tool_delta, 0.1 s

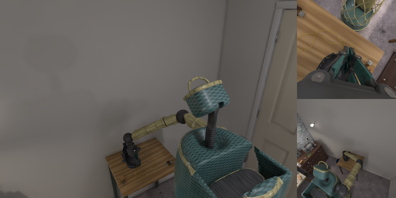R -162 1180 1168, 24 94 -24, -69 0 -72, 1. Camera 1313, -2 45 89, 100 5 0

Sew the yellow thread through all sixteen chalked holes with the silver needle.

R495492498511495470499
